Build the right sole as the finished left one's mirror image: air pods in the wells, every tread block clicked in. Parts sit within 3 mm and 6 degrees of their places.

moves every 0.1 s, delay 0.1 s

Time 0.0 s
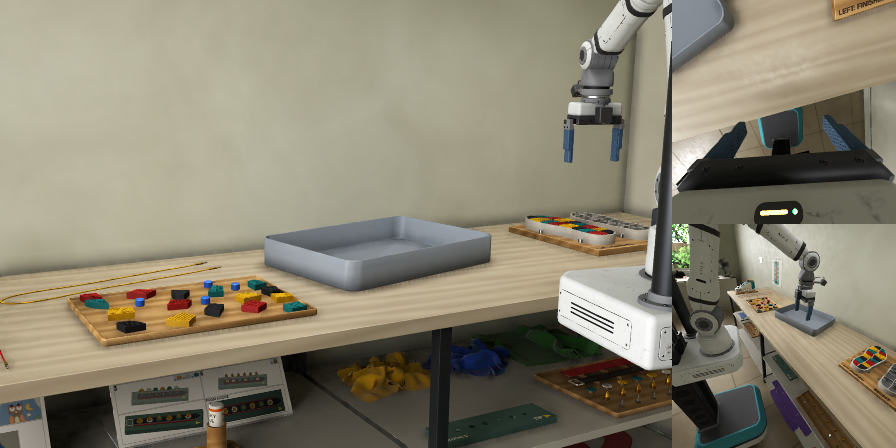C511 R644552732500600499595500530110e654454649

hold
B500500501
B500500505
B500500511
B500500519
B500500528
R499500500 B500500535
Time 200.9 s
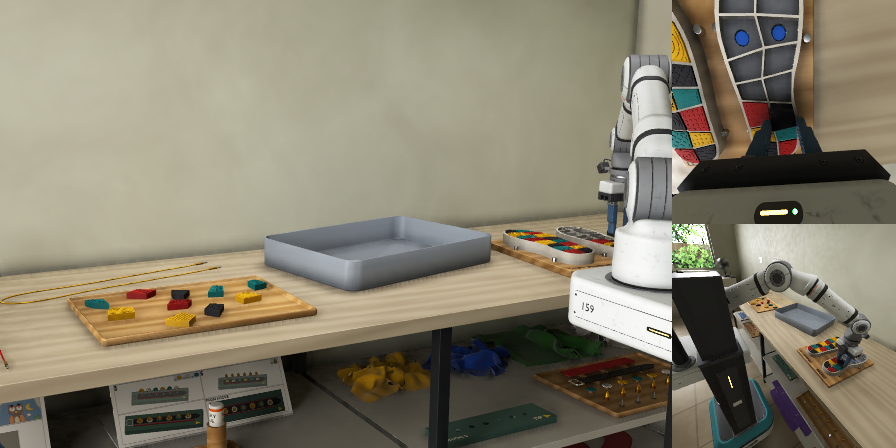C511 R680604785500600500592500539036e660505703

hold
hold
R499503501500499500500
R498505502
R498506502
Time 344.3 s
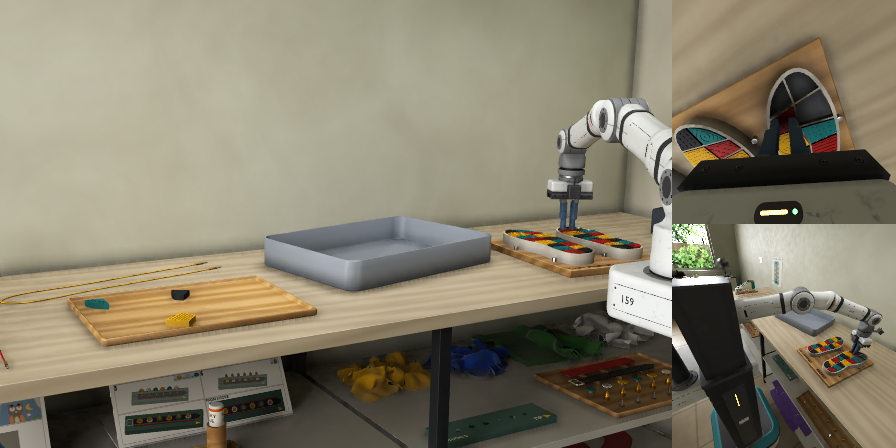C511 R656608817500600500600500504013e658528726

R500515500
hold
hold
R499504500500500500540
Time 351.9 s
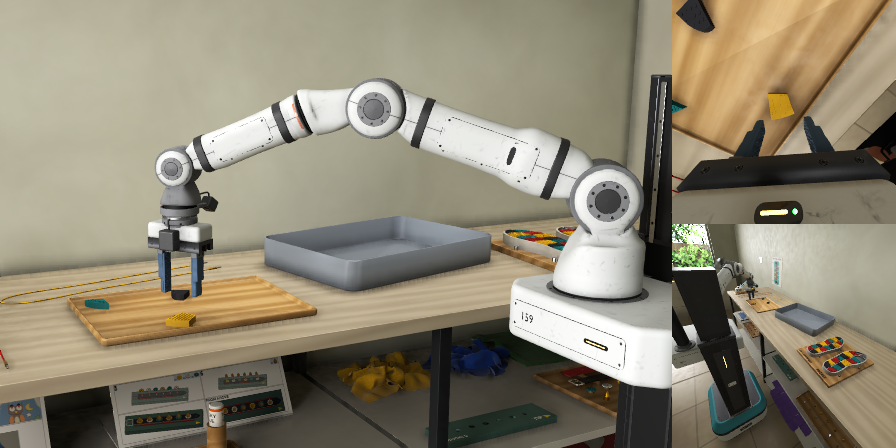C511 R429605631500600500591500459056e517517616

R500508500
hold
hold
hold
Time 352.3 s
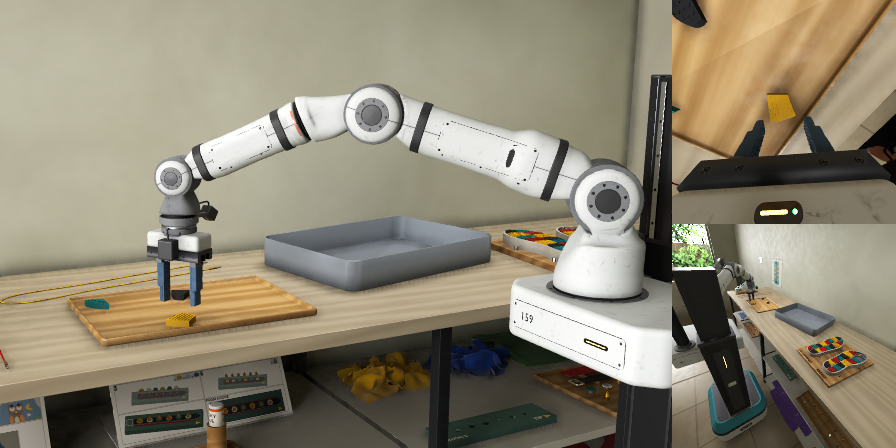C511 R429608631500600500591500458056e516519616

R499507500
R499515501
R499519501
R499517501
R500512500
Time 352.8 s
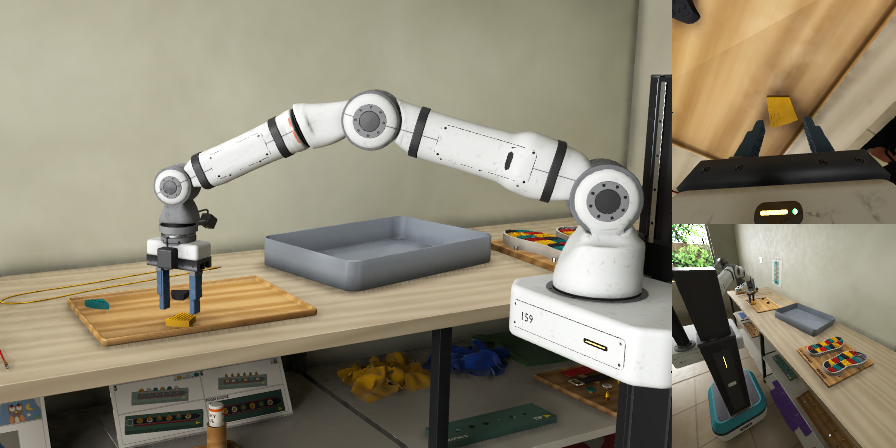C511 R429613631500600500591500458056e515522616

R500508500
R500503500
hold
hold
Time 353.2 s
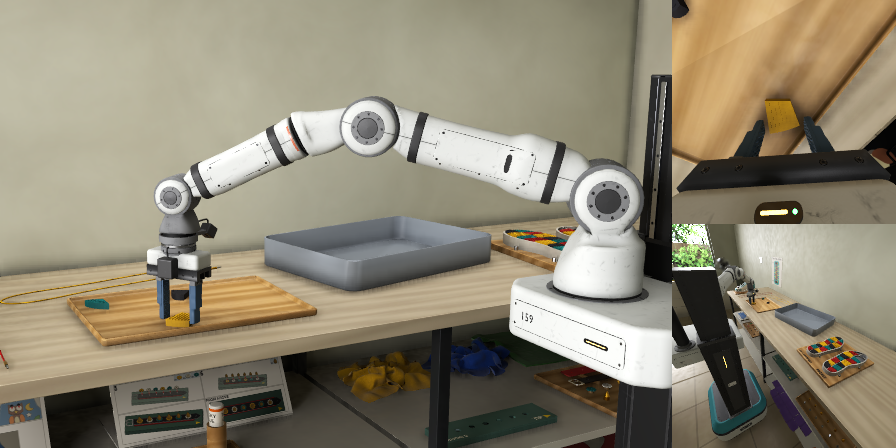C511 R428617631500600500591500458056e514525616

hold
R500500500500500500485
hold
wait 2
R500500500500500500494
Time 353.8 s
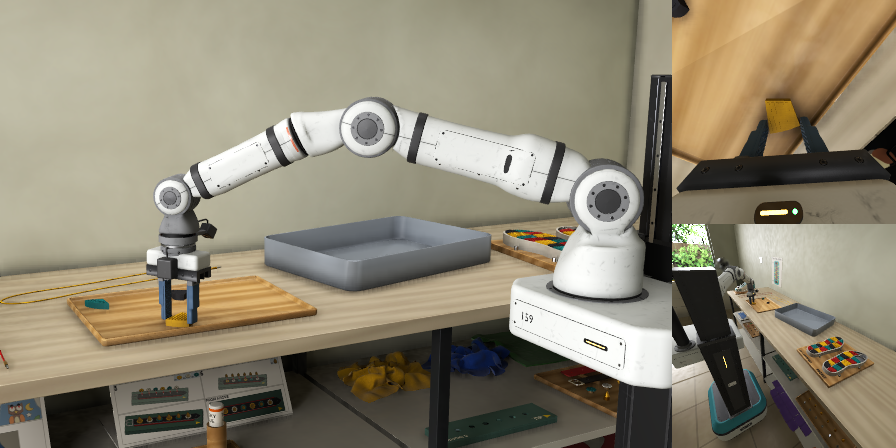C511 R428617631500600500591500458044e514525616

hold
hold
R501500500500500500506
hold
hold
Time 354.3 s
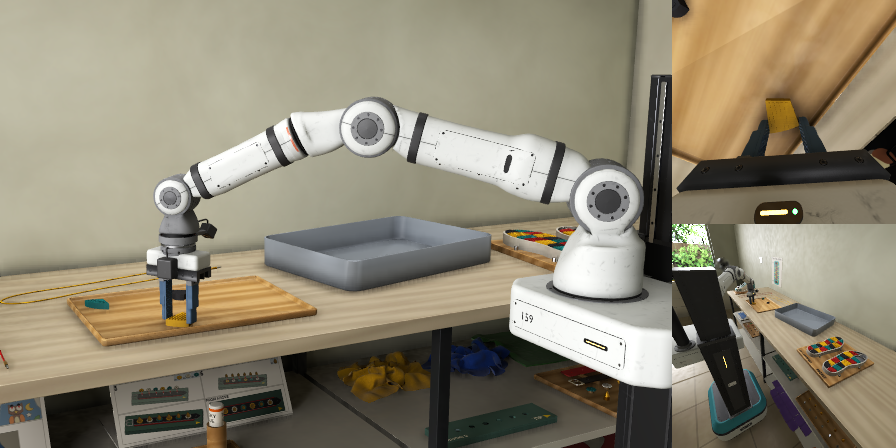C511 R428617631500600500591500458043e514525616

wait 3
R500488501
R502475502
R506461506500496500500
R511455510500490500500
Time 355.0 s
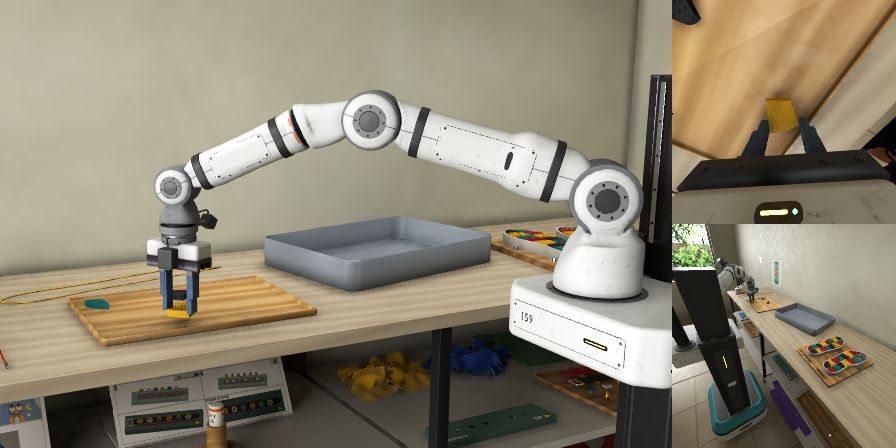C511 R429611632500600500591500458043e515522616

R519456517500485500500
R526464524500481500500
R533476530500480499500
R534486531500481499500
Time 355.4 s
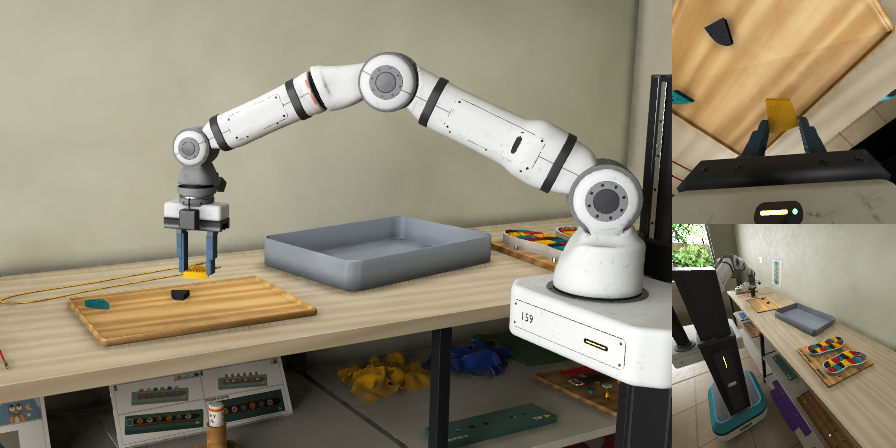C511 R437594640499600500598501480043e522506619

R523494521500488499500
hold
hold
R499500499
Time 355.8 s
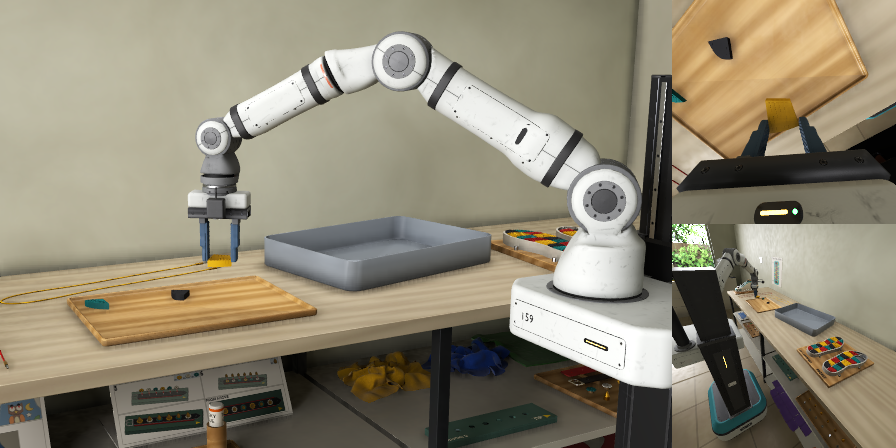C511 R445592646501600500600499494043e528498623

hold
B495500500
R500500500 B487500500
B477500500
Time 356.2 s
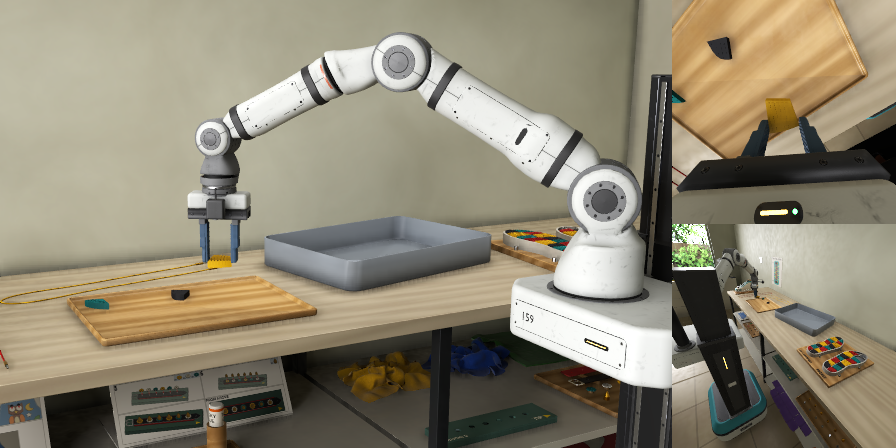C511 R446592647501600500600499494043e528498623

R502498501500500501500 B468500500
B459500500
B452500499
B446500499
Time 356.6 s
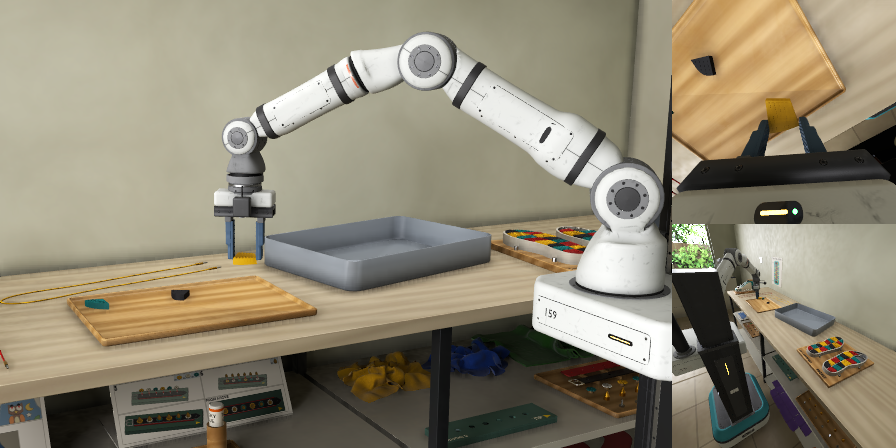C511 R459592654500600500600500494043e540497629

B442500499
B440500499
B439500499
B440500498
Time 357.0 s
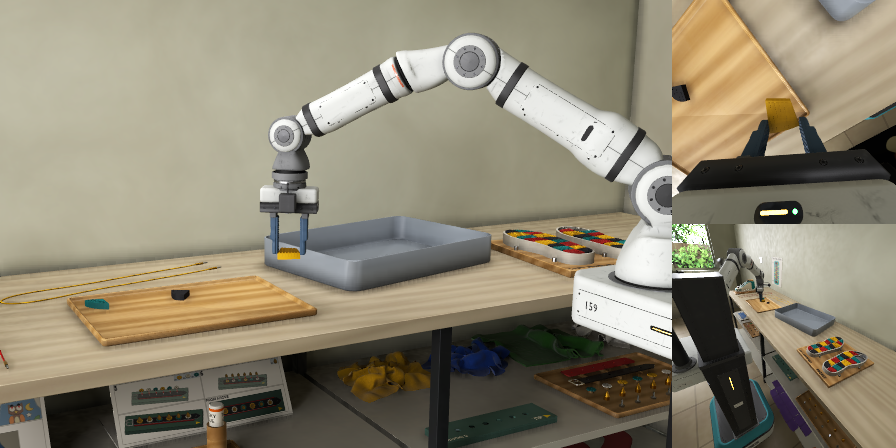C511 R480592665500600500600500494043e560497640

R500500500 B443500498
B447500498
B453500498
B461501498
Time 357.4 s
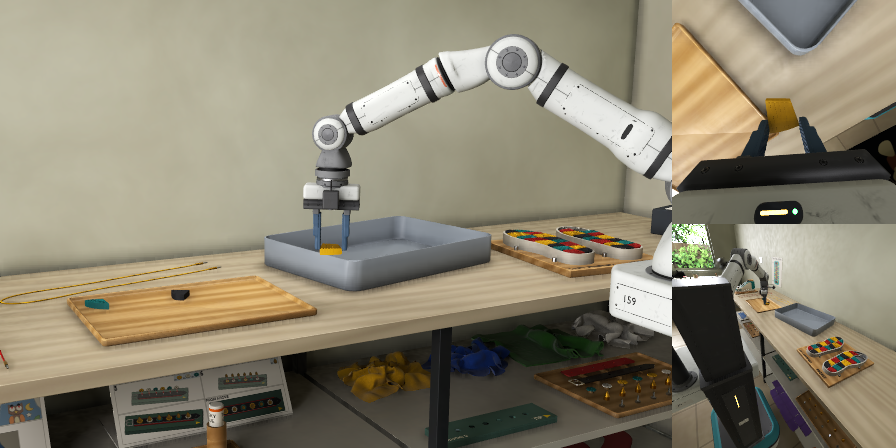C511 R500592676500600500600500494043e580497651

B470501498
B480501498
B490501499
hold
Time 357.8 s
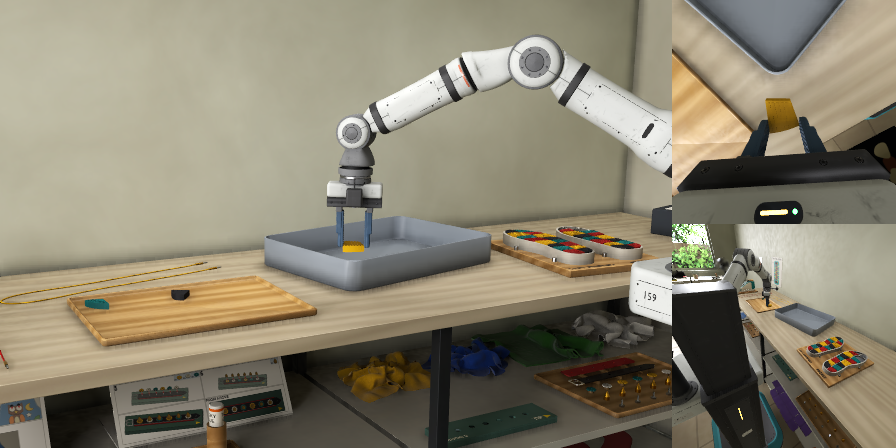C511 R510592682500600500600500494043e592497658

hold
hold
hold
hold
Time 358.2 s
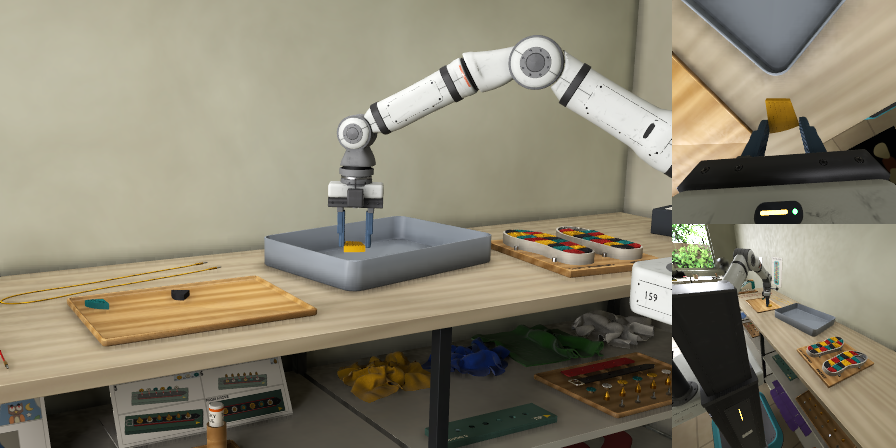C511 R510592682500600500600500494043e592497658

R508500507 B500500500
R517500515500498500500
R527499525500495500500
R533499530500493500500
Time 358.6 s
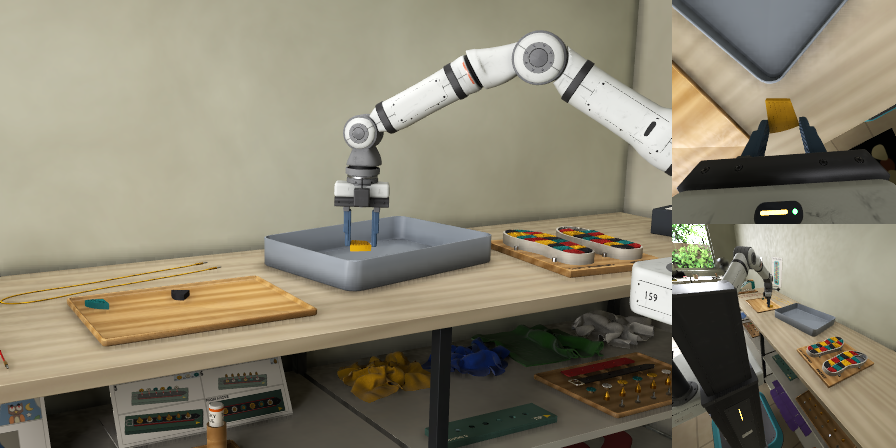C511 R514592686500600500600500496043e594495659

R539500535500490500500
R542499538500487500500
R543500539500485499500
R543500539501485499500
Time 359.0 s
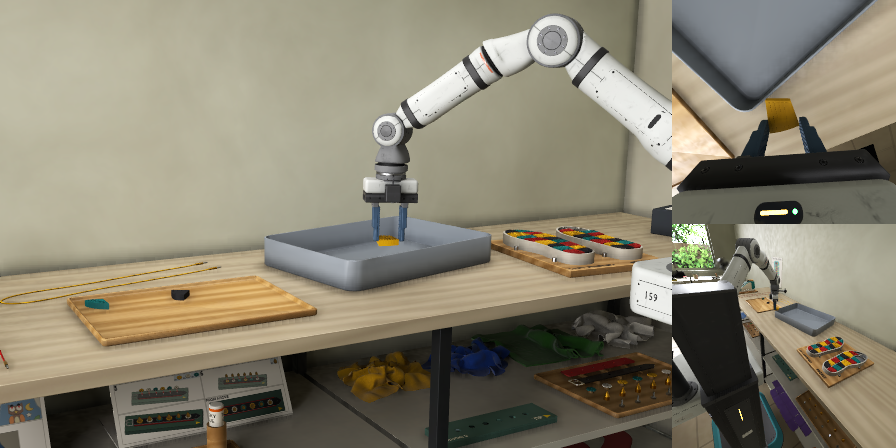C511 R533592702500600499599501514043e605486668

R543500539501486499500
R543499539501486500500
R543500539500485500500
R543500539500485500500
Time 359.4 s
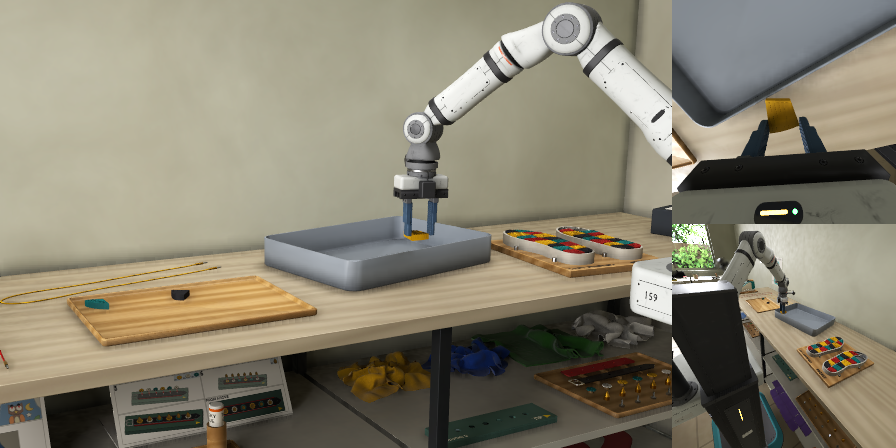C511 R548592716500600500595500532043e612482673

R543500539500486499500
R543499539501486499500
R543500539501485500500
R543500539501485500500
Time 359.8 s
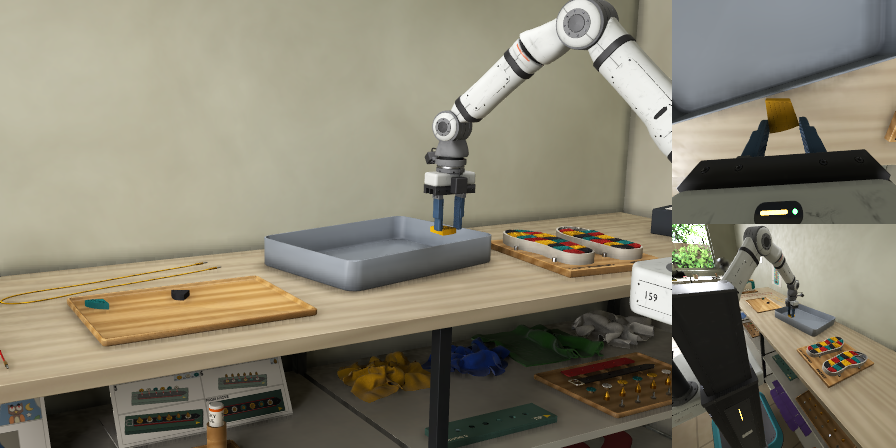C511 R566592732500600500586500551043e621479680

R543500539500486499500
R543499539500486499500
R543499539501486500500
R543500539501485500500
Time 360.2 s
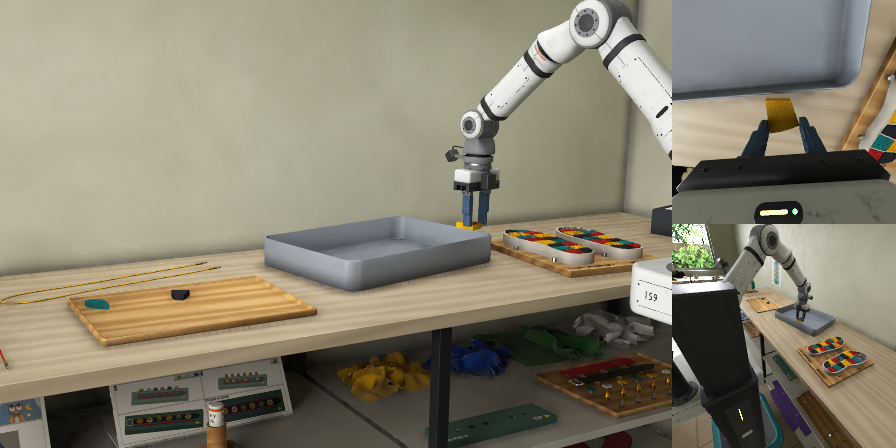C511 R584592747500600499574501568043e630478688

R543500539501485500500
R543500539500486499500
R543500539500486499500
R543500539500485499500
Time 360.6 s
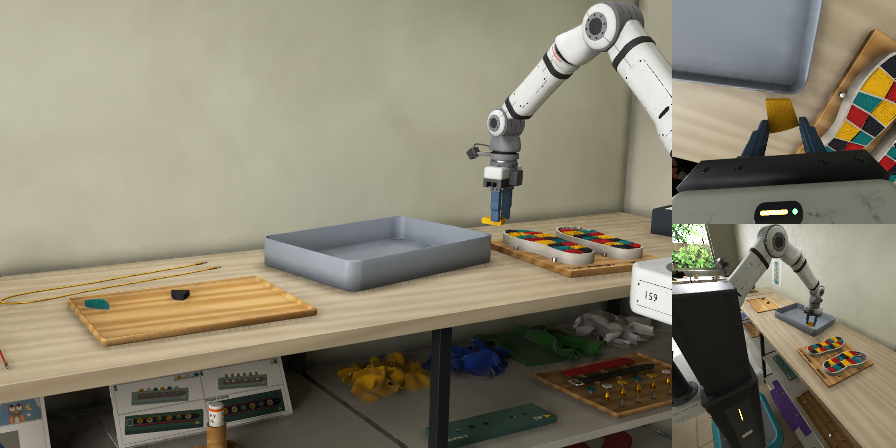C511 R604592765500600499556501583043e640480698

R543500540501485500500
R543500539501486500500
R543500539501486500500
R542499539501485499500
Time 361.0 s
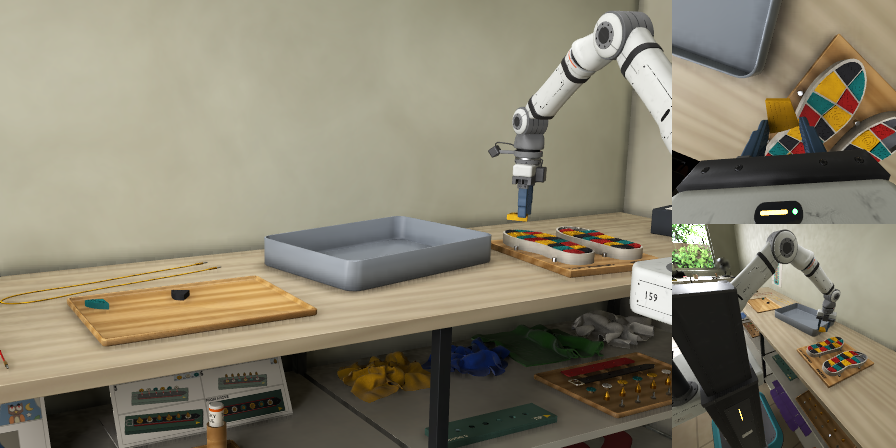C511 R622592781500600500537501593043e649485706

R542500539501485499500
R543500538500486500500
R543500539500486500500
R543500539501486500500
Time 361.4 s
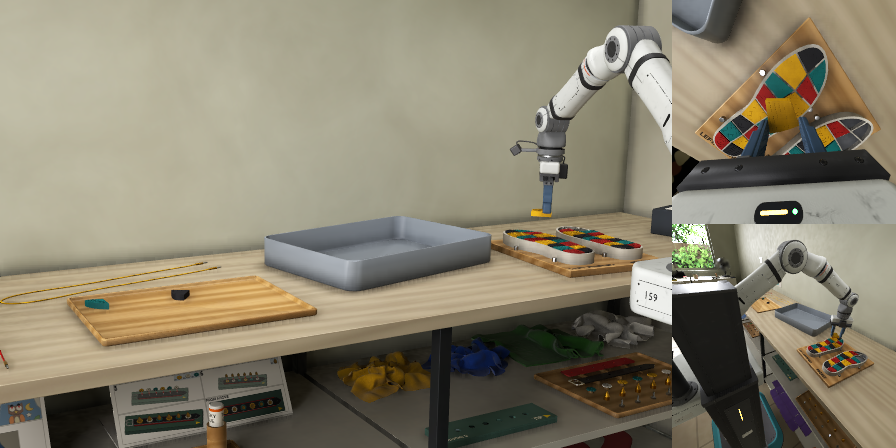C511 R640592797500600499517501599043e657492715

R543501539501485499500
R543502539501485499500
R542506539500486500500
R540510537500486500500
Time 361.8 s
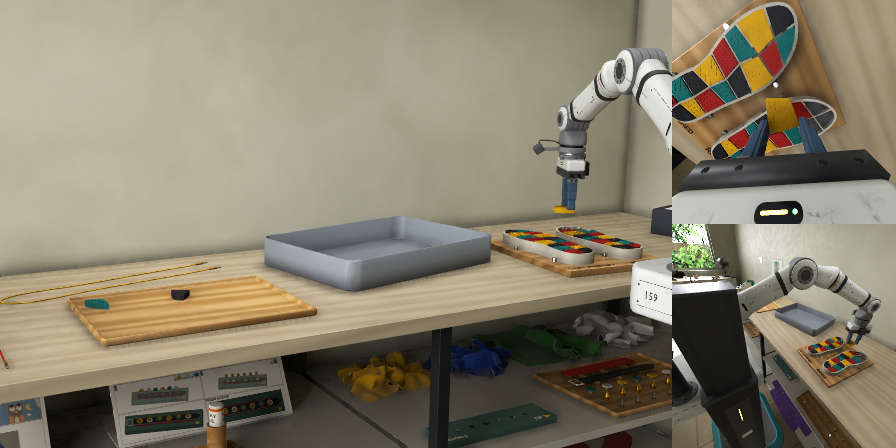C511 R656593811500600500498500600043e663501722

R534516530501486500500
R525520522501486500500
R514520513501489500500
R507518508500492499500
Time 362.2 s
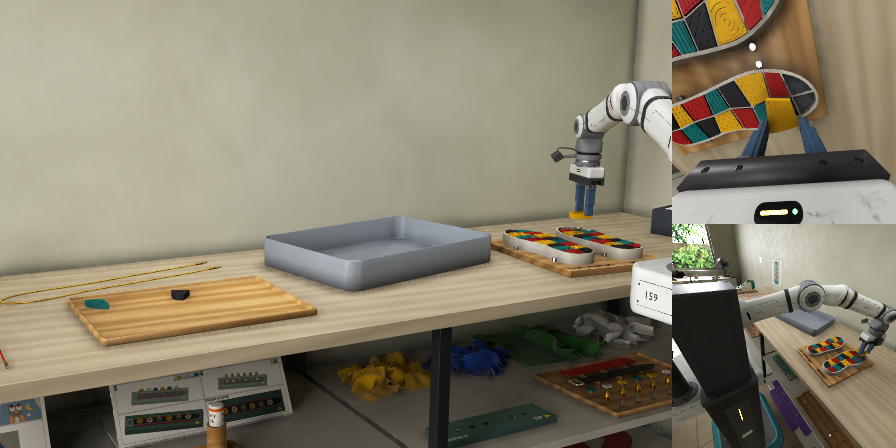C511 R668600822500600499479500598043e670519731

R503513503501495499500
R501508501501497500500
R500503500
hold
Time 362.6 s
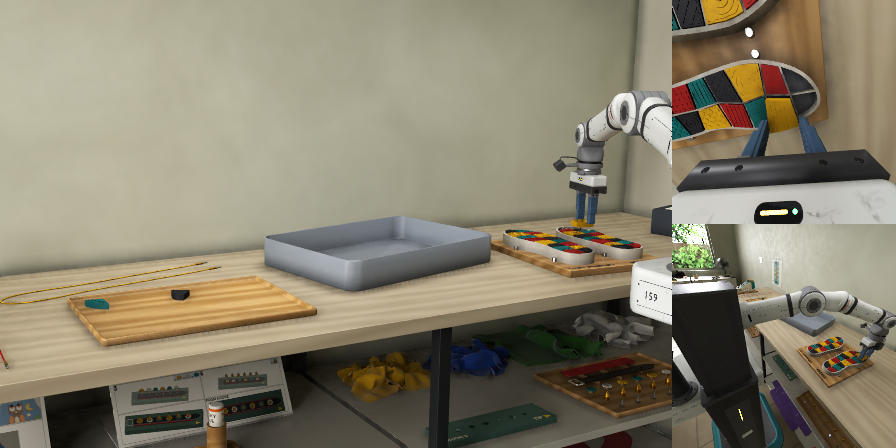C511 R670604823500600500472500596043e671525732

hold
hold
R500502499
R500505500
R500506500
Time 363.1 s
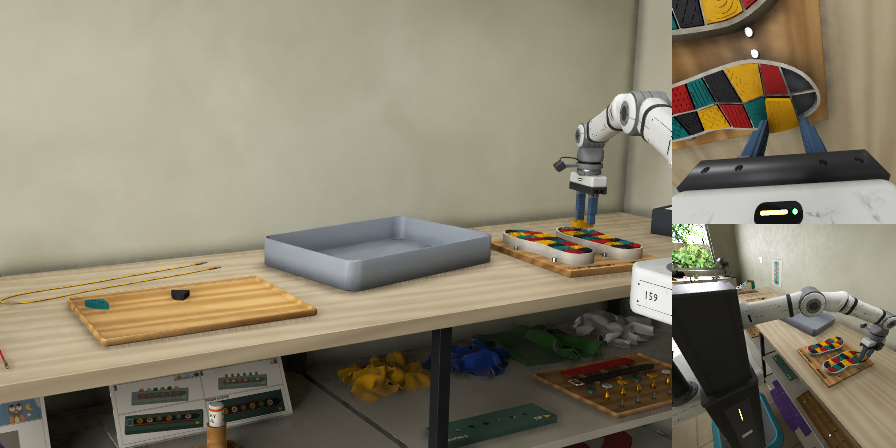C511 R670605823500600500472500596044e671525732

R500506500
R500506500
R500506500
hold
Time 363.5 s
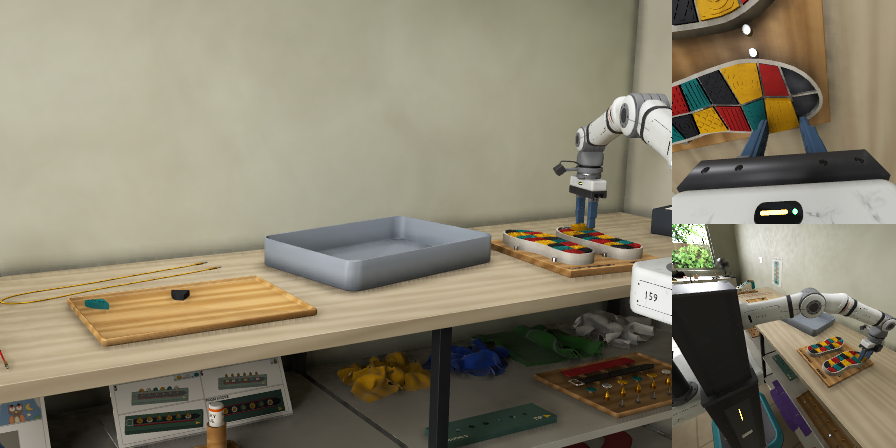C511 R670608823500600500472500596044e671526733

hold
hold
R500500500500500500510
R500500500500500500506
hold
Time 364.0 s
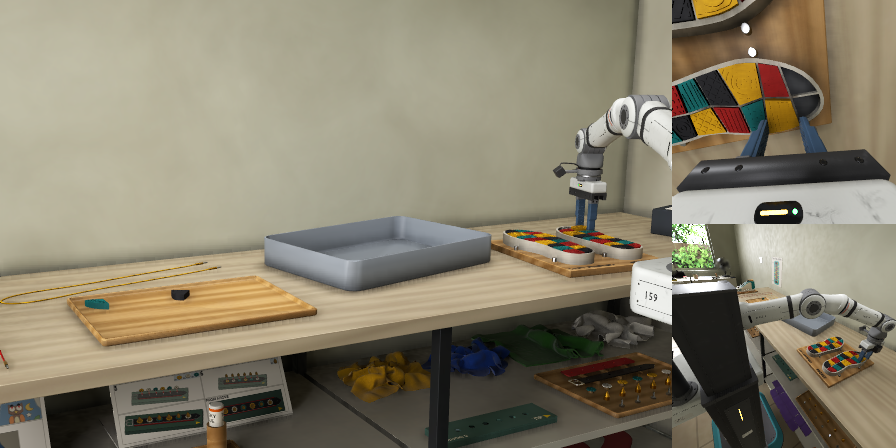C511 R670608823500600500472500596044e671527733

hold
R496499498
R490497497
R489496497
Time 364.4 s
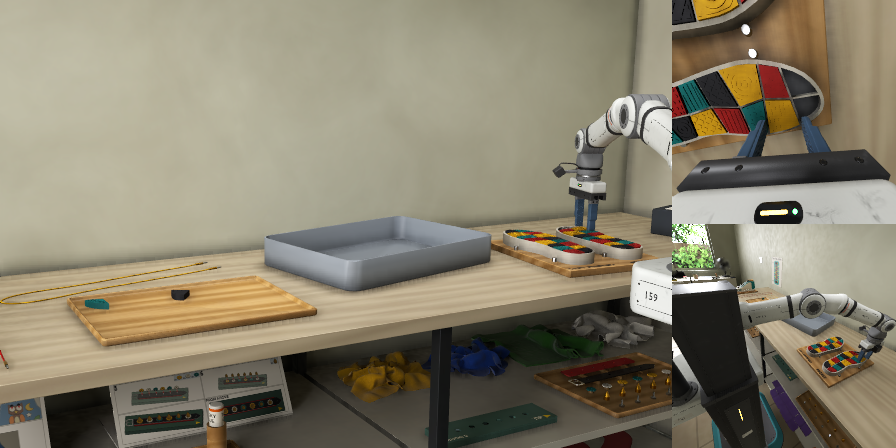C511 R669608823500600500472500596050e671526733

R494498498
hold
hold
hold
R500500498500500500463
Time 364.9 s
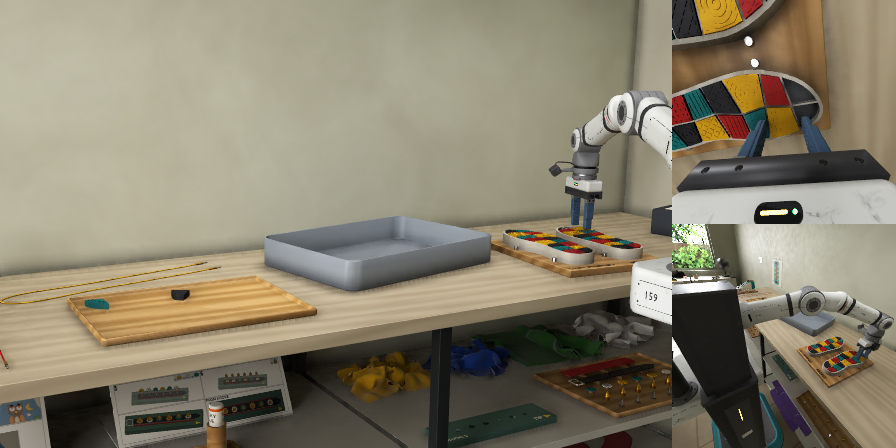C511 R667608822500600500472500596050e670524732

R501500497
R501502498
R500506499
R500511500
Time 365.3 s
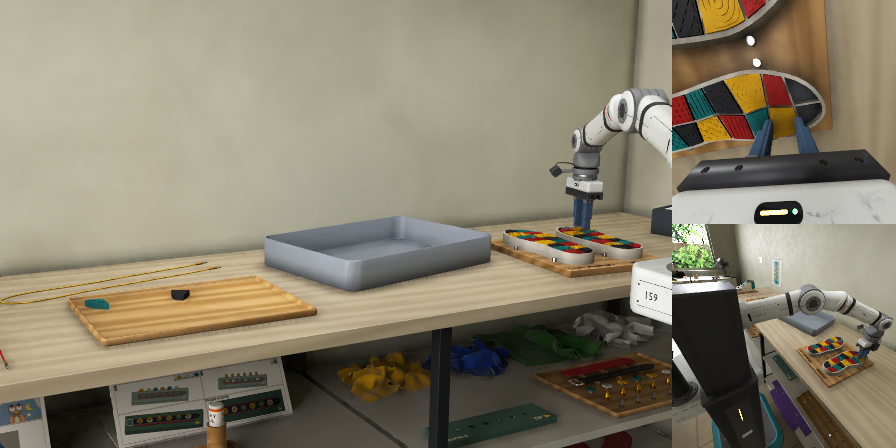C511 R667608821500600500472500596026e670523732

R499514500
R499515501
hold
R499515502
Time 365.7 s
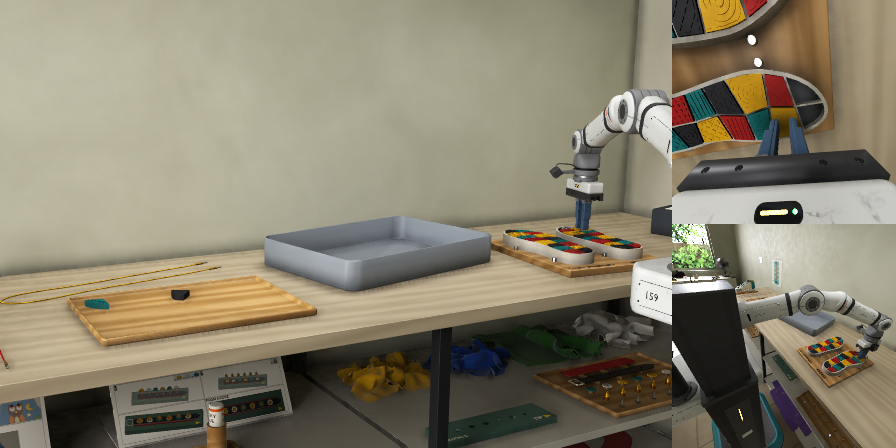C511 R667609821500600500472500596014e670524732

hold
R499513502500500500526
R498504501
R496493500
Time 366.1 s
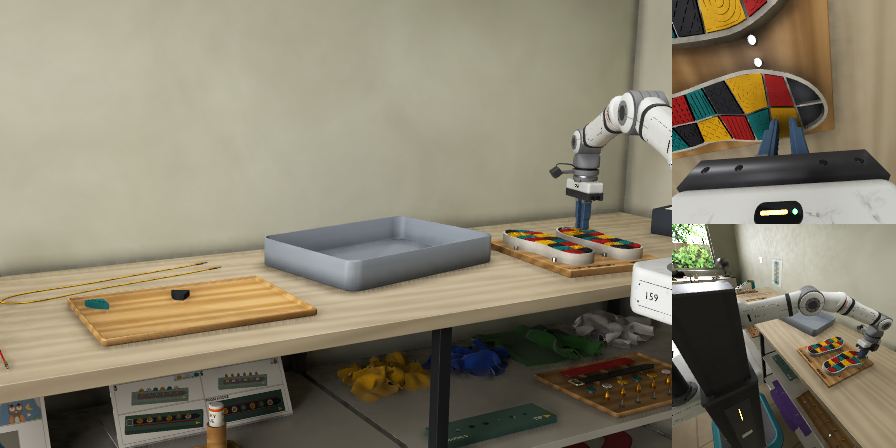C511 R667609821500600500472501596014e670525732

R491477497501501501500
R485462492501503500500
R476462485500505500500
R468472481500506500500
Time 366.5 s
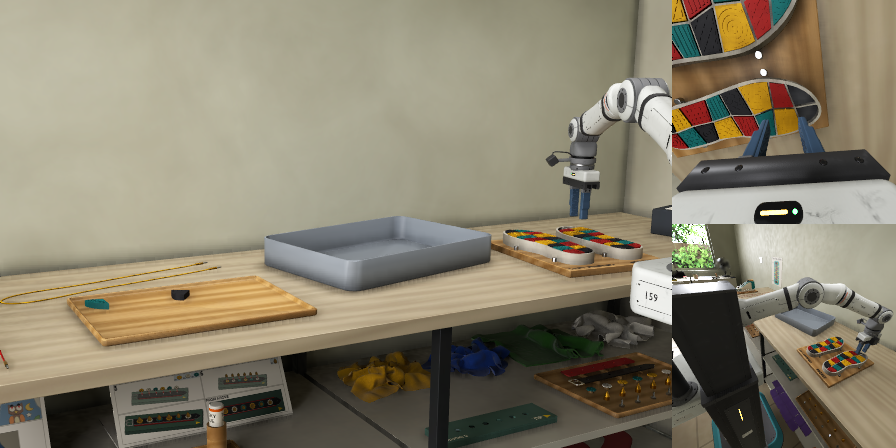C511 R663599819500600500475500597040e668517730

R463482478500506500500
R463490478500506500500
R476496486
R491499494
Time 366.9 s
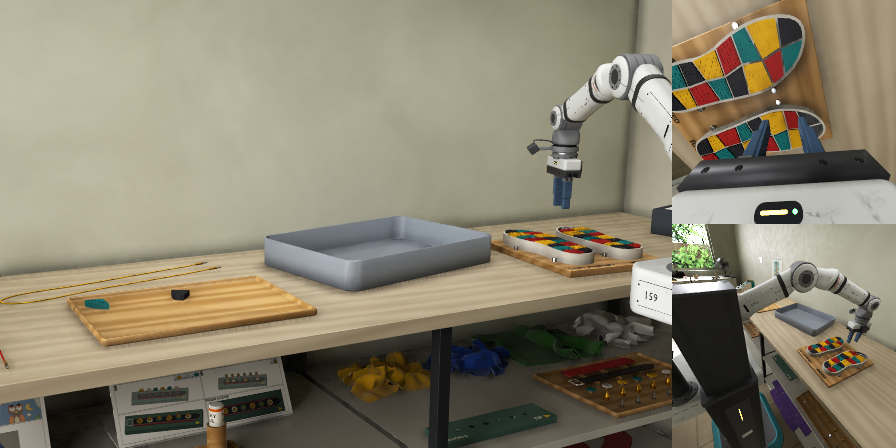C511 R647592810501600501483500599040e660503723

hold
hold
hold
B503500500
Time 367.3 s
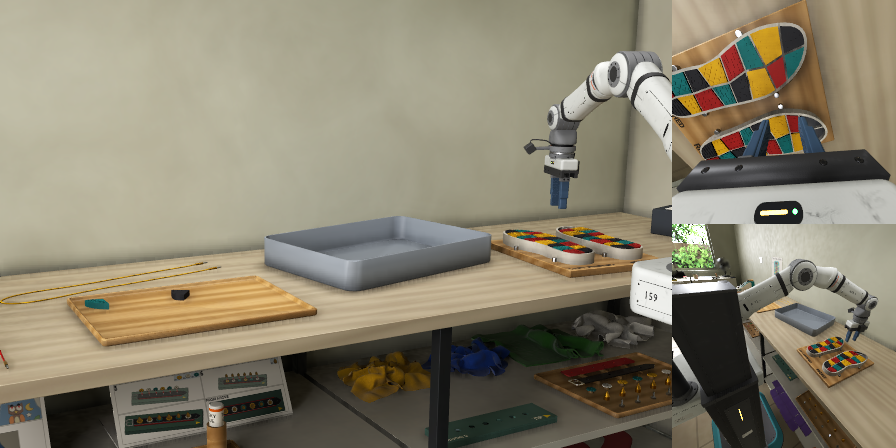C511 R647592810500600500483500599040e660503723

B508500500
B514500500
B519500500
B525500501
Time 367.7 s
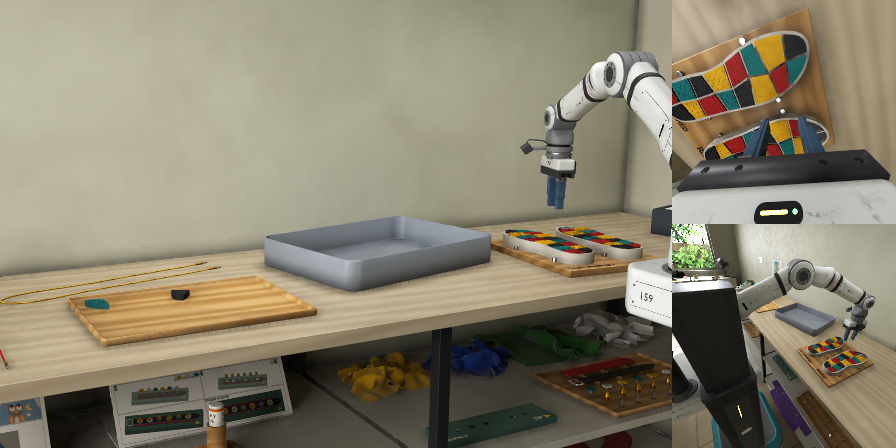C511 R644592808500600500483500599040e657503721

B531500501
B536500501
B541500501
B546500502
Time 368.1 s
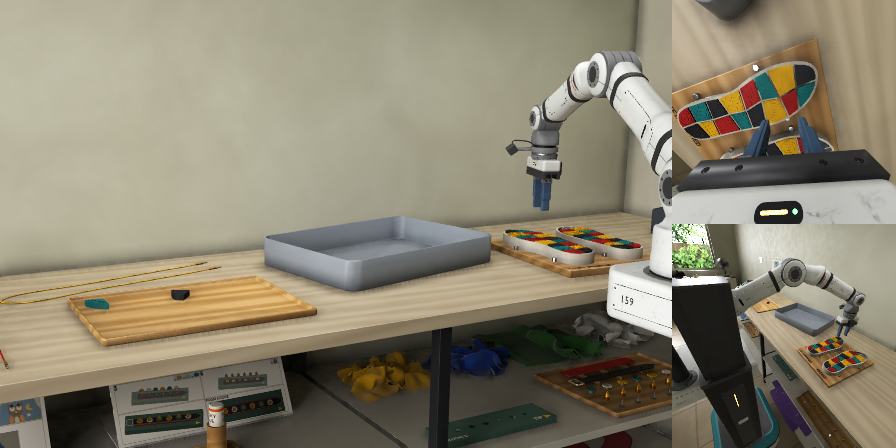C511 R632592802500600500483500599040e647503715

B551500502
B555500502
B558500503
B560501503
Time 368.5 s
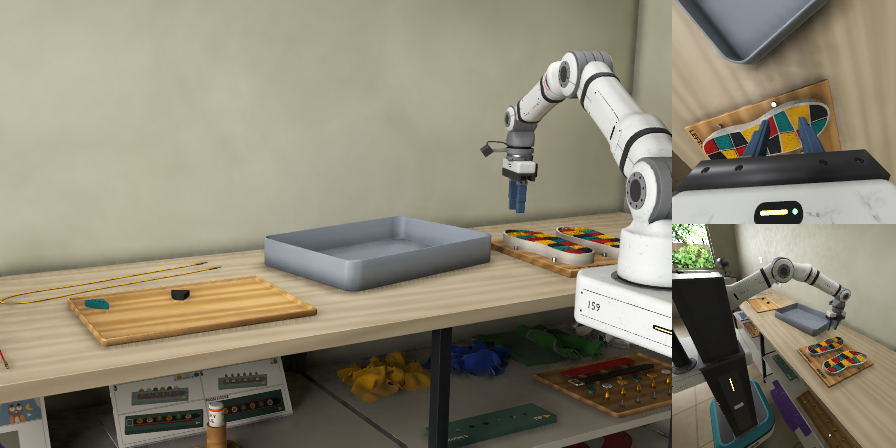C511 R613592792500600500483500599040e629503706

B563501504
B565501503
B566500502
B567500502
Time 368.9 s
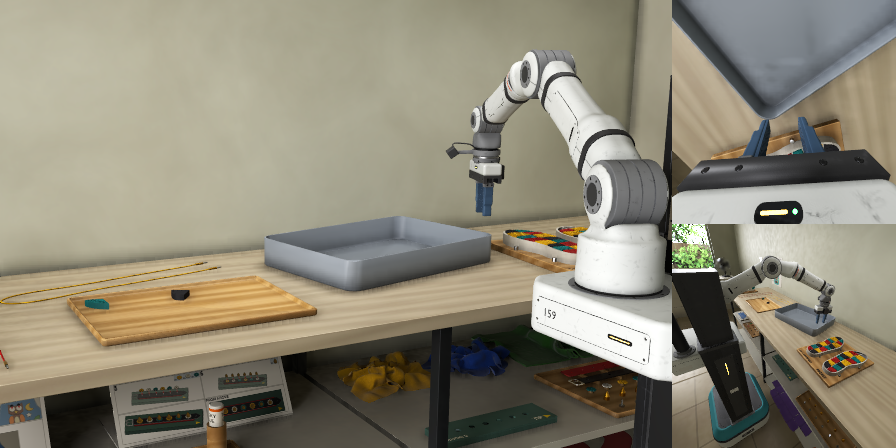C511 R590592779500600500483500599040e606503693

B567500502
B567500503
B566500503
B564500503
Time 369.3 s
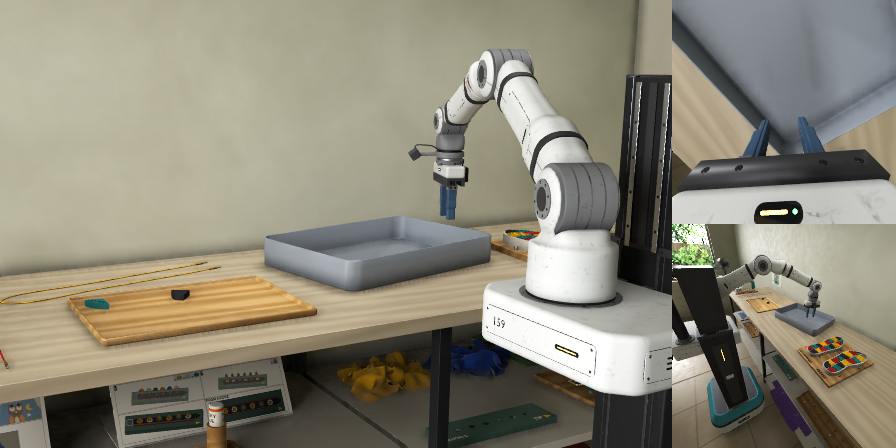C511 R565592766500600500483500598040e582503680

B562501503
B560501503
B557500502
B554500502
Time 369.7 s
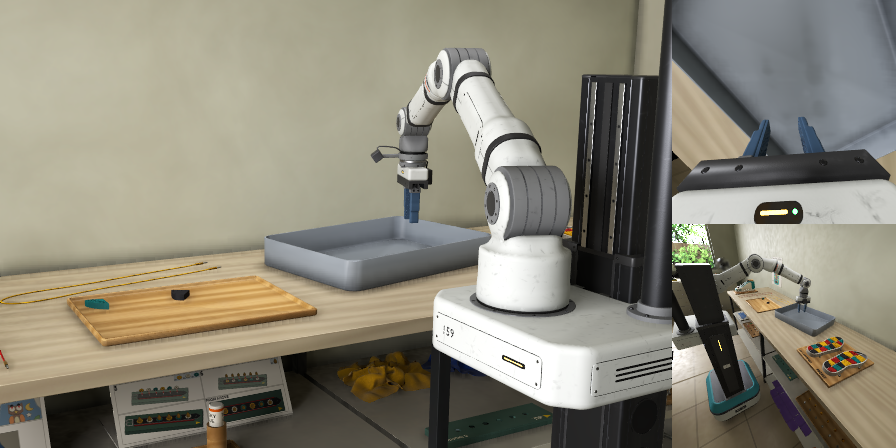C511 R540592752500600500482500598040e554503664

B550500502
B545500502
B541500502
B536500502
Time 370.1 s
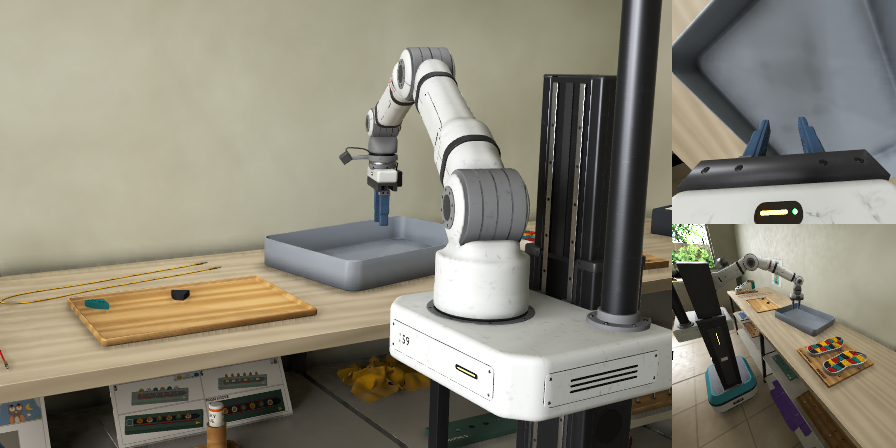C511 R525592743500600500482500598040e541503657

B530500503
B524500503
B519501503
B513501502
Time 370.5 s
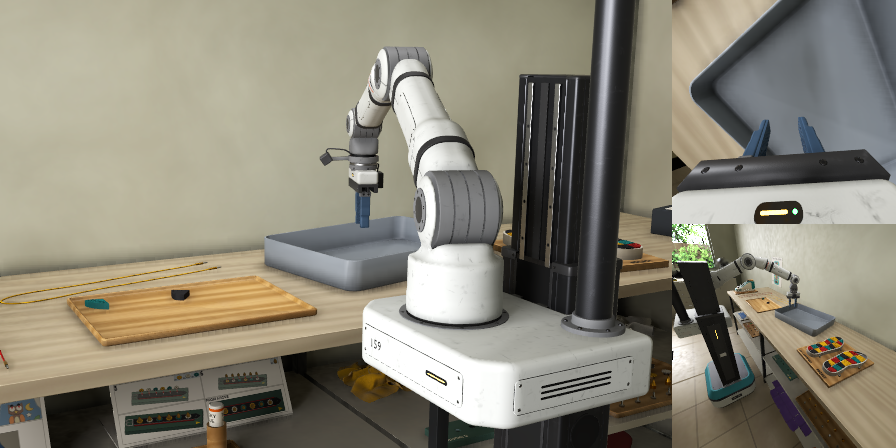C511 R515592737500600500482500598040e530503651

B507500502
hold
hold
hold
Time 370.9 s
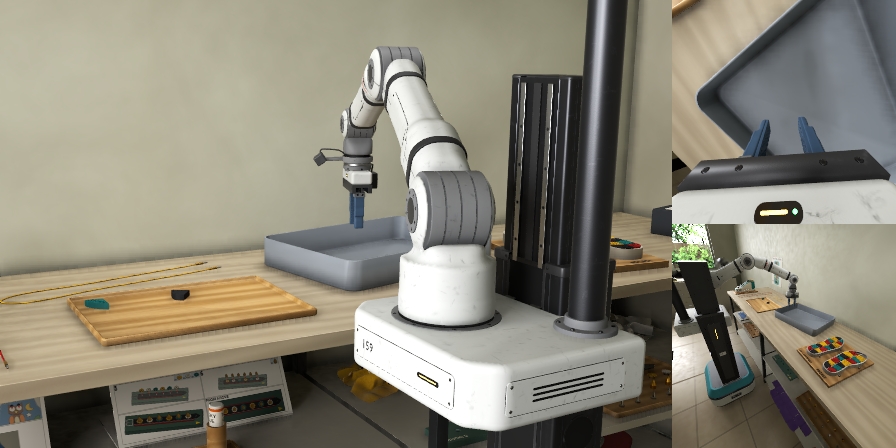C511 R512592736500600500482500598040e526503649

R498500499 B500500500
R491500495
R482499489500501500500
R470499482500502500500
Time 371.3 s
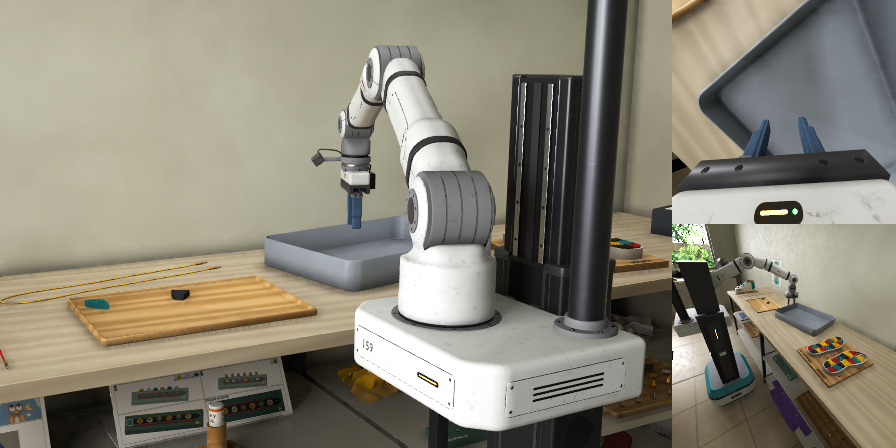C511 R510592735500600500482500598040e526503648

R462500476500503500500
R455500473500504500500
R452499471500506500500
R451499470499506500500
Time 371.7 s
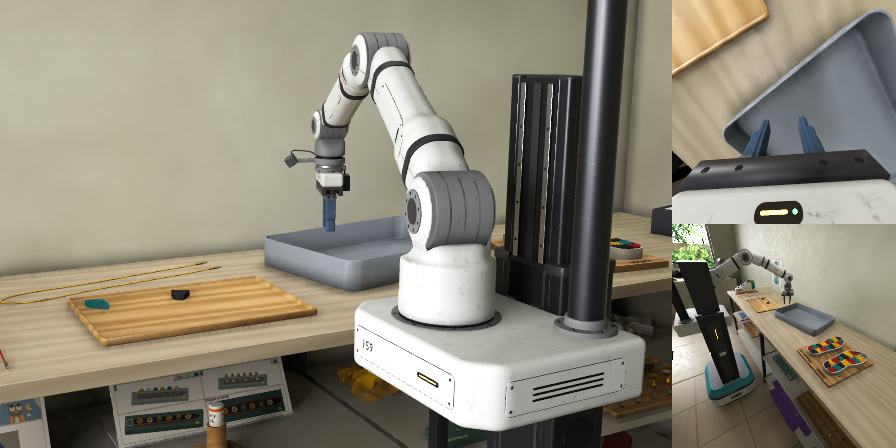C511 R494592725500600501487499599040e519497643

R451500470499506500500
R450500470500506501500
R450500470500507501500
R451500470499507500500
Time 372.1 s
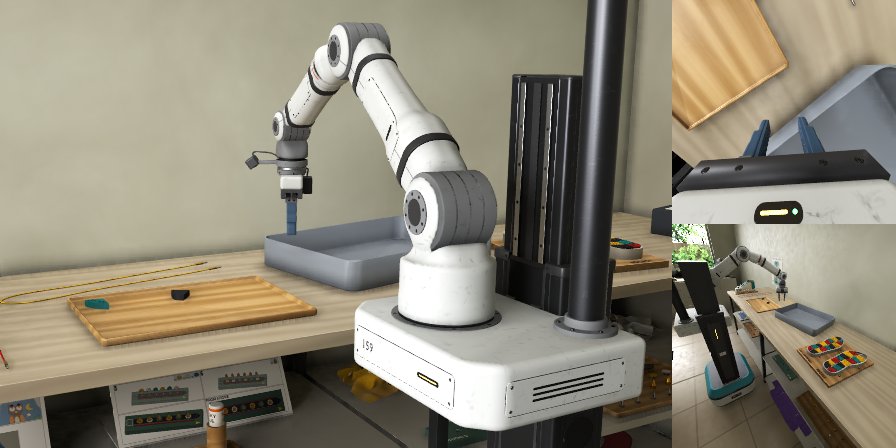C511 R473592713500600501496499600040e509493637

R451500470499506500500
R451500470500506500500
R451499470500506501500
R450499471500506501500
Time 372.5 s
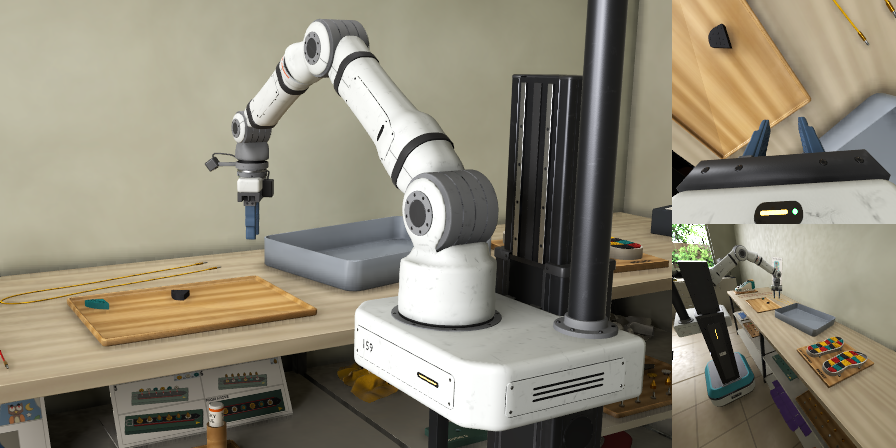C511 R450592700500600500507500600040e496492629

R450500471500506501500
R451500470500506500500
R451500470499506500500
R451500470499506500500
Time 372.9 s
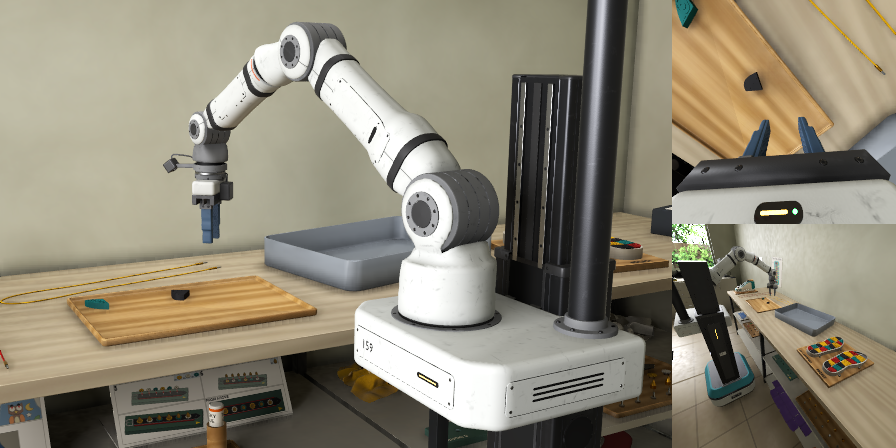C511 R430592688501600500515500599040e486495624

R451500470500506501500
R451500470500506501500
R450500470500507501500
R451502470499507500500
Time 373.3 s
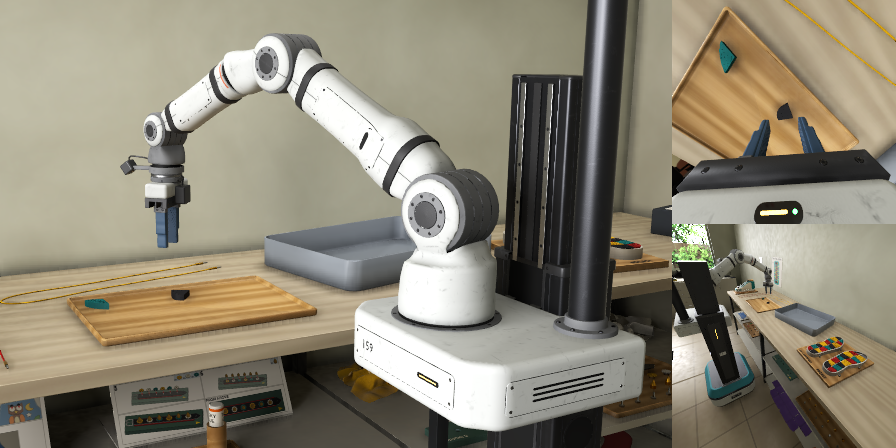C511 R412592677500600500523500597040e478499620

R451504470500506500500
R452510471500506500500
R455518473500506501500
R465525479499506501500
